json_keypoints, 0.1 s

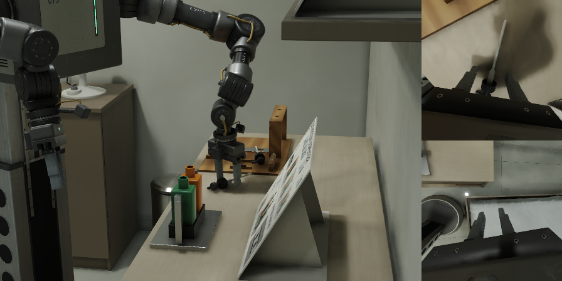R 454 -361 243, 28 -7 -96, 61 -76 23, 30. L 382 342 23, 2 9 -100, 99 -17 0, 62. Camera 1508 -1240 733, -58 76 -29, 80 60 -1
{"right": {"points": [420.8, -352.6, 357.6, 438.7, -341.8, 236.8, 469.0, -379.9, 248.2]}, "left": {"points": [380.2, 331.9, 142.5, 422.5, 335.6, 23.0, 341.8, 349.4, 22.9]}}

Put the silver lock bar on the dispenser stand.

{"right": {"points": [420.6, -352.6, 357.6, 438.6, -341.8, 236.8, 468.9, -379.9, 248.3]}, "left": {"points": [377.4, 340.2, 161.6, 421.9, 342.9, 42.9, 341.7, 359.2, 41.5]}}
